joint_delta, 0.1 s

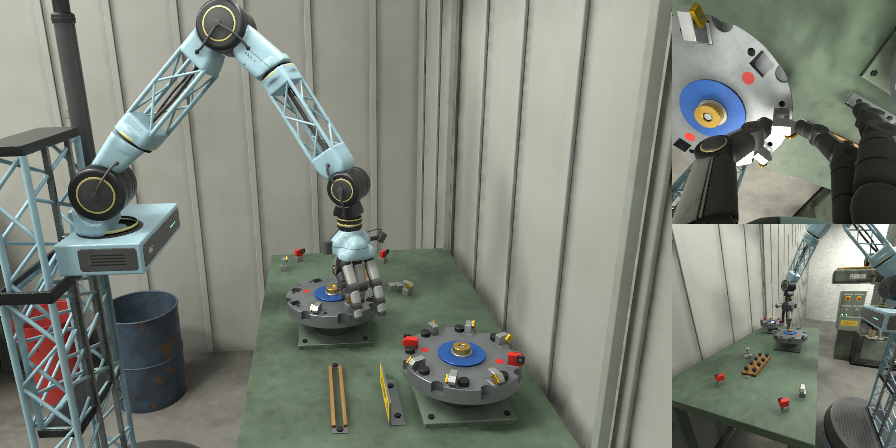R joints -4 38 -18 111 18 35 39, 668 -107 1001, -1 -1 -100, 43 -90 0, 26, tips 0 -26 175, 30 98 175, 0 24 177, -30 95 176. Torso joints 624. Base. Camera 631 -1371 1595, 0 95 -31, 100 -1 -3

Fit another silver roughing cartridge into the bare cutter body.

R502504502501502494498485t500523491i500500500m500466485r500499500
